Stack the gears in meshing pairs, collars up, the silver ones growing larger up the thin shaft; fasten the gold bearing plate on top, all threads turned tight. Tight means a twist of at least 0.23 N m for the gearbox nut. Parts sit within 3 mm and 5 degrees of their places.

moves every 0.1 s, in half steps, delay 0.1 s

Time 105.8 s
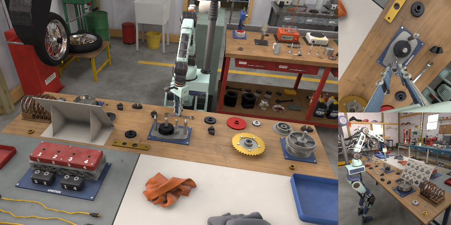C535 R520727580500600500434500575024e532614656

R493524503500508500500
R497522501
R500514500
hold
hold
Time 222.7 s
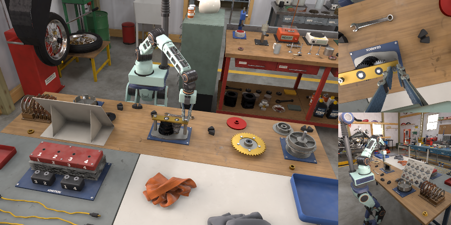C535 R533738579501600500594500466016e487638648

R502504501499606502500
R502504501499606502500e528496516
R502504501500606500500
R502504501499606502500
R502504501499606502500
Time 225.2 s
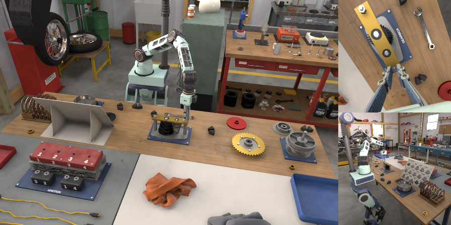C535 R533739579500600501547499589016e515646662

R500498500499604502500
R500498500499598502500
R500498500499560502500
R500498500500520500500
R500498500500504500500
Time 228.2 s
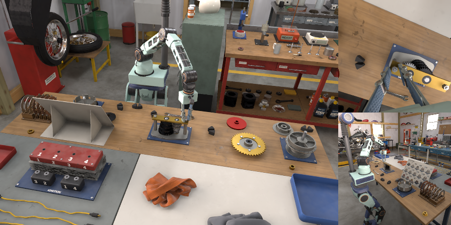C535 R533739579500600500422500438027e499638654

R500500500500390500500
R500500500500390500500e482498488
R500500500503390499500
R502500501503388499500
R500502500500390500500
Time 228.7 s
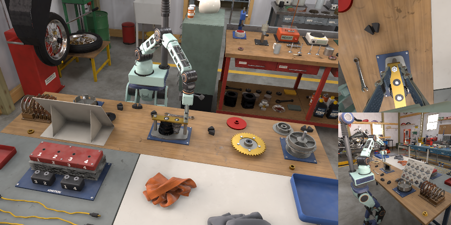C535 R533739579500600500514500401027e492638651

R500500500500390500500
R500500500501390498500
R500502500503388499500
R500500500502390501500e483504489
R500500500500390500500
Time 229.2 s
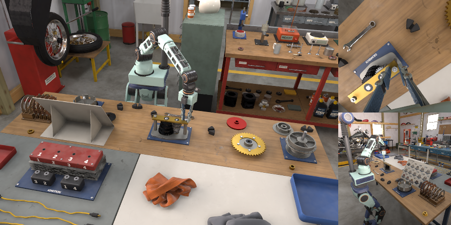C535 R533739579500600501589500454027e487638648

R500500500501396498500
R500500500501438498500
R500500500500478500500
R500500500500496500500
hold
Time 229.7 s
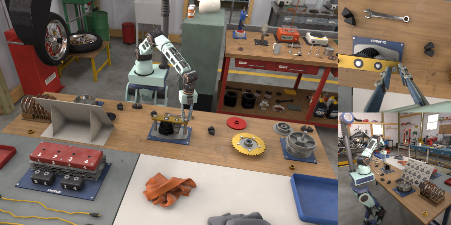C535 R533739579500600500598500522027e483639645

hold
R500500500500500500473
hold
hold
hold
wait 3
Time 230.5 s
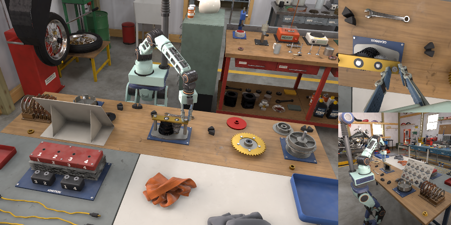C535 R533739579500600500597500522023e483639645

hold
hold
hold
R500500500500508500500
R500500500500544500500
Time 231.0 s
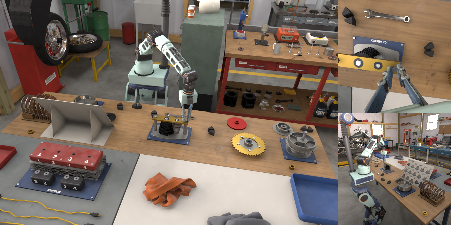C535 R533739579500600501597500522016e483639645

R500500500500584500500
R500500500499602502500
R500500500499604502500e527494517
R500500500497604501500
R500500500499604502500
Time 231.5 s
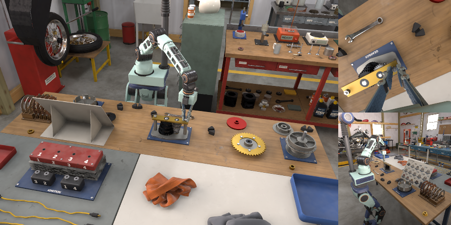C535 R533739579501600501583500444016e489638649

R500500500499604502500
R500500500499604502500
R500500500499606502500
R500500500499604502500
R500500500499604502500
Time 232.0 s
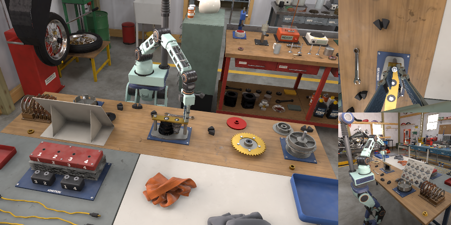C535 R533739579501600500509500400016e493638651

R500500500499604502500e528504516
R500498500499604502500
R500498500499604502500
R500498500497604501500
R500498500497604501500
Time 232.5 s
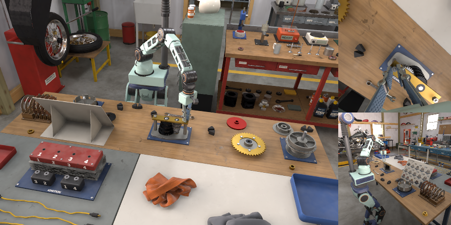C535 R533739579500600500416500446016e500638655

R500498500499606502500
R500498500499606502500e527510513
R500498500499604502500
R500498500499604502500
R500498500499602502500
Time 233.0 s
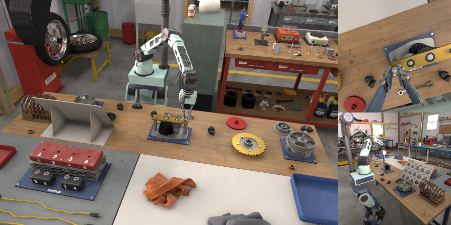C535 R533740579500600500405500532016e506640658

R500498500499604502500
R500498500499604502500e527512513
R500498500499604502500
R500498500499604502500
R500498500499606502500
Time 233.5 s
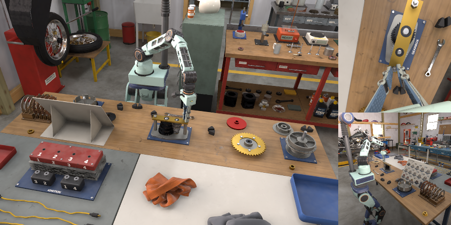C535 R533740579500600501483499599016e513644661

R500496500499606502500
R501496498499604502500
R501496498499604502500e523518513
R501496498497604501500
R501496498497604501500
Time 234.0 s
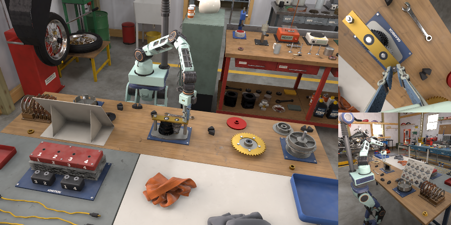C535 R533740579500600501573499568016e518648663

R501496498499596502500e522522510
R501496498499560502500
R501496498497522501500
hold
hold
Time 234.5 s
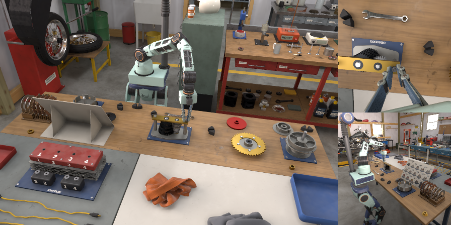C535 R533740579500600500598500518016e521651664

R501496498500498500511
hold
hold
hold
R499502502500492500500
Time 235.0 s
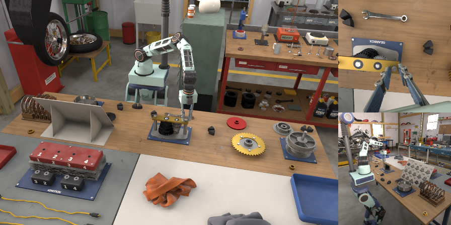C535 R533739579500600500598500519027e521651664

R499502502500454500500
R500500500500412500500e489490495
R498500499500392500500
R500500500500390500500
R500500500500388500500
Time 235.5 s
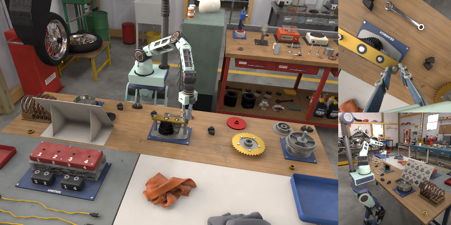C535 R533739579500600500566500575027e518648663

R500500500502390501500
R500500500502390501500e484488492
R500500500501390498500
R499500502501388498500
R497500501500390500500
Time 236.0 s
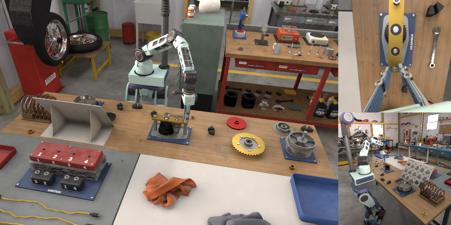C535 R533739579500600500468500595027e512643661

R500498500500390500500
R500500500502388501500e482492491
R500500500503390499500
R500500500501392498500
R500500500501390498500
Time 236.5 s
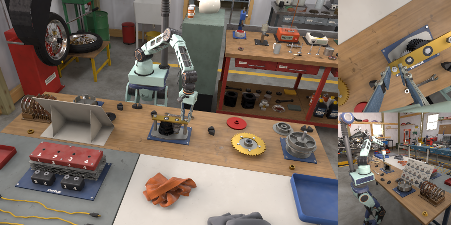C535 R533739579500600500402500520027e506640658

R500500500500388500500
R501500498500388500500
R499500502502390501500e482496491
R500500500502390501500
R502500501501388498500
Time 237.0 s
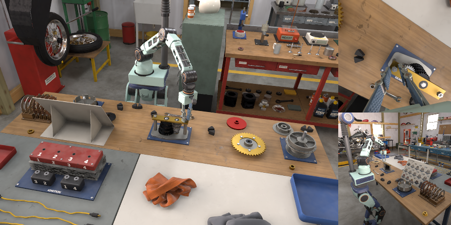C535 R533739579500600500434500425027e500638655

R500500500501390498500
R498500499500390500500
R500500500500390500500
R500500500502390501500e482502488
R500500500503388499500
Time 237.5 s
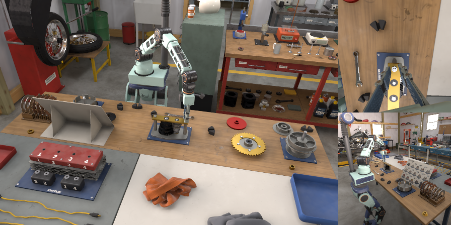C535 R533739579500600500521500402027e494637652

R502502501501390498500
R498500499500390500500
R500498500500390500500
R500500500503388499500e482504488
R499500502503398499500
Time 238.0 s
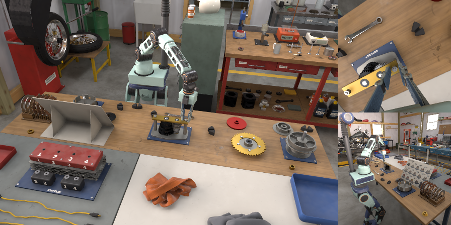C535 R533739579500600500595500470027e487638648

R502500501500436500500
hold
hold
R500500500500500500500
hold
R500500500500500500473
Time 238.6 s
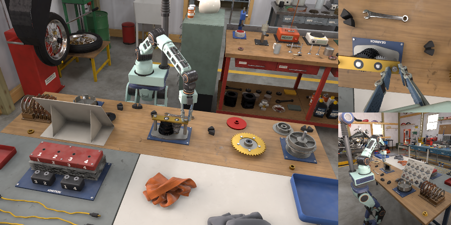C535 R533739579500600500598500519027e485639647

hold
hold
hold
hold
hold
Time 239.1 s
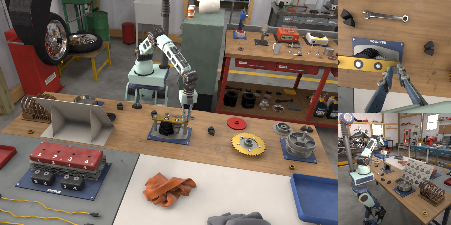C535 R533739579500600500598500519016e485639647

R500500500500508500500
R500500500500546500500
R500500500500588500500
R500500500500606500500
R500500500498608499500
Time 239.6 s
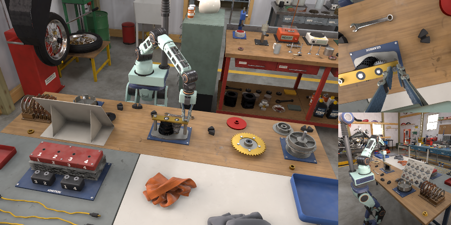C535 R533739579500600501597500475016e487638648

R500500500497610501500
R500500500499610502500
R500500500499610502500e530500517
R500500500499610502500
R500500500499610502500
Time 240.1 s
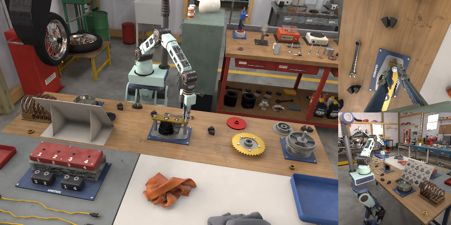C535 R533739579501600500518500402016e494638652

R500500500499610502500
R500500500499610502500
R500498500497610501500
R500498500497610501500e528504516
R500498500500610500500
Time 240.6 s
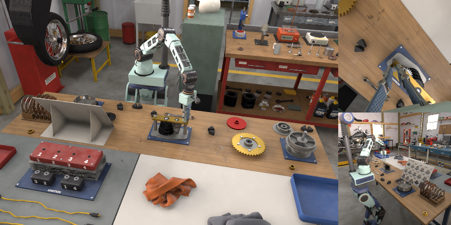C535 R533739579500600500423500436016e501638656

R500498500500608500500
R500498500499610502500
R500498500499610502500
R500498500499610502500e529512514
R500498500499608502500
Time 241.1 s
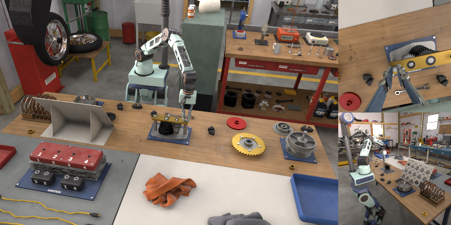C535 R533740579500600500405500532016e507641658

R500498500499610502500
R500498500499610502500
R500498500499612502500
R500498500499610502500
R500498500499610502500e526518512
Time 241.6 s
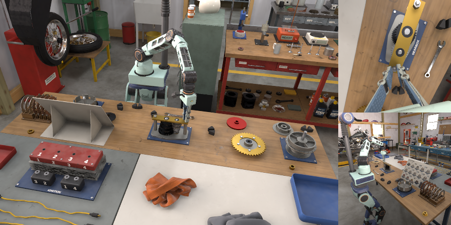C535 R533740579500600501470499595016e512644660

R500496500499610502500
R501496498499610502500
R501496498499608502500
R501496498499606502500
R501496498499594502500
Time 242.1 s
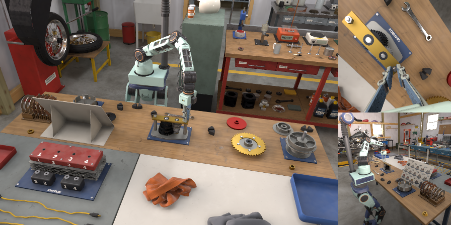C535 R533740579500600501566499575016e517648663

R501496498497576501500e518514509
R501496498497558501500
R501496498499546502500
R500498500500542500500e523526508
R501496498498532499500e535538513
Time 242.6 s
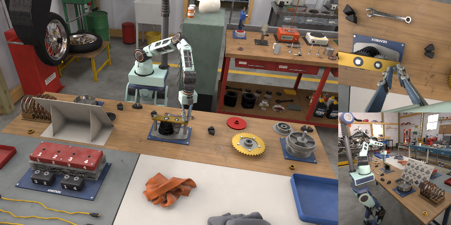C535 R533740579500600501598499520016e523653664

hold
hold
R500500500500500500500
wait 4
R500498500500500500513
R501496498500502500500
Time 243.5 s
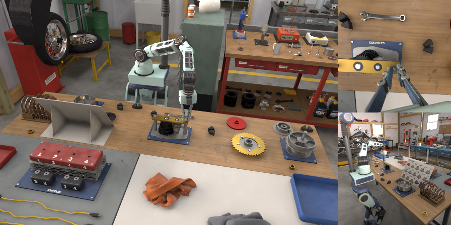C535 R533740579500600501599500514017e525656665

R501494498
R500498500
hold
hold
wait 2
R496482502500494500500
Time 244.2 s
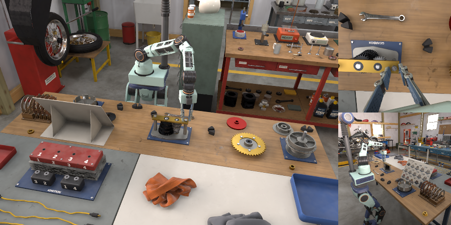C535 R533739579500600501599500513029e525656665

R486464503500486500500
R455466507500462500500
R422480514499436502500e481456514
R404492519500416500500e473448516
R399498520500402500500e463444509
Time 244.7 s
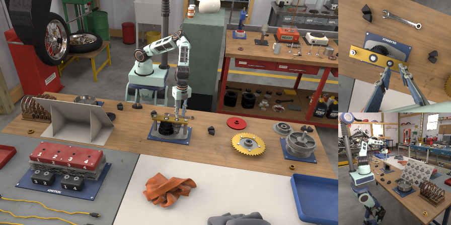C535 R521733581500600500588500547029e522649667

R394500519500398500500e453444503
R397500519500402500500e449448498
R407500518500416500500
R418504516502434501500
R437512512501464503500
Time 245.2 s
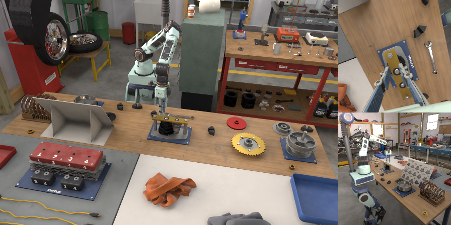C535 R492733587501600500517500599029e507632668

R457518508499486502500
R478514505
hold
R500500500502500501500
hold
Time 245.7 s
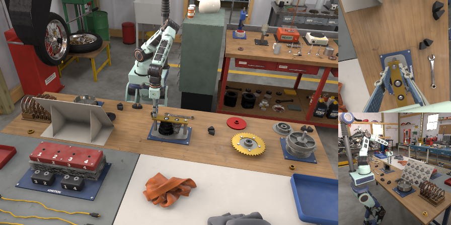C535 R486736588500600499510501599029e505631667

R500500500
hold
hold
R498510499500508500500
R497518498500514500500
R498520496500510500500
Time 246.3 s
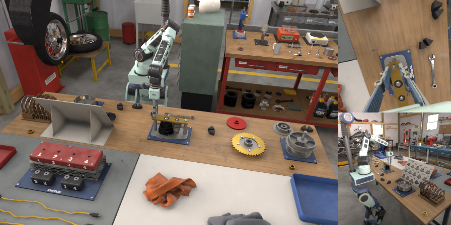C535 R485738587500600500515500599029e506633666

R501516498
R500510500
hold
hold
hold
R500500500500500500471
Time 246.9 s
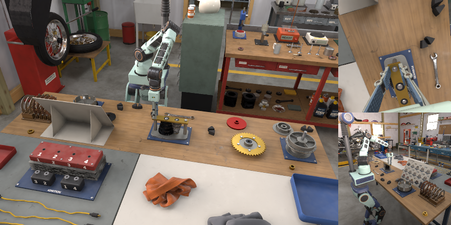C535 R485740587500600500517500599029e506634665

hold
hold
hold
hold
hold
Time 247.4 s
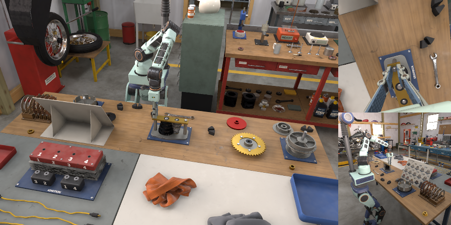C535 R485740587500600500517500599016e506634665

R500498500500504500500
R500498500500512500500
R500498500500518500500
R500498500500518500500
R501498498500516500500
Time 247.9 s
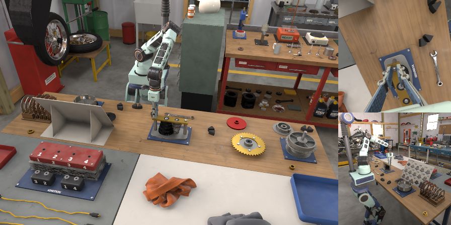C535 R485740587500600500526500597016e507634665

hold
hold
R500498500498502499513
R500496500
R500496500500502500500
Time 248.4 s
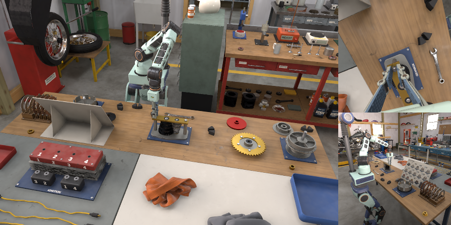C535 R485740587501600500529500596022e507634665

R500500500
hold
hold
hold
R500476500500500500540
R501450503500502500540e498484518
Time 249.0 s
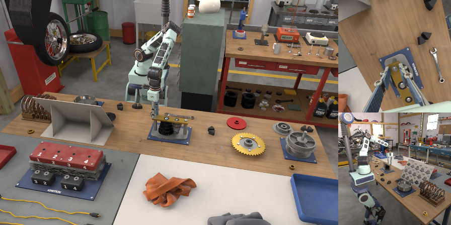C535 R485739587500600500530500595029e506634666

R496430517500502500540e495472533
R493424533500500500538
R488428554
R483440570
R484452580
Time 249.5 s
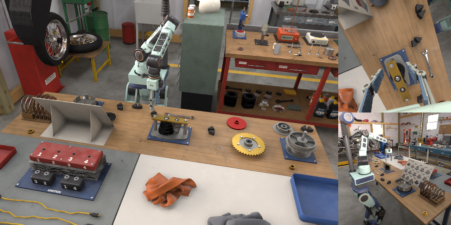C535 R484722594500600499530501595080e504625676

R484462580
R486474570
R488484552e479478546
R494494527
R499498509
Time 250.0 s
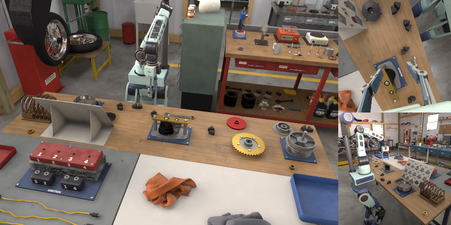C535 R480712614500600499530501595080e495613696

hold
R498500499
hold
hold
hold
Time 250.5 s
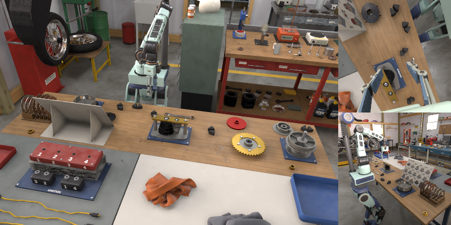C535 R480712614500600500530500595080e495613696

hold
hold
hold
hold
hold
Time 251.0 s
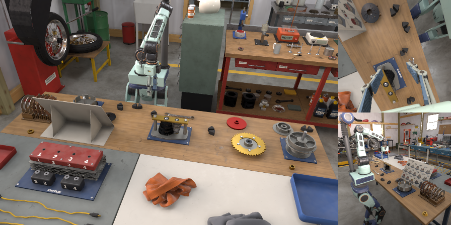C535 R480712614500600500530500595080e495613696

done
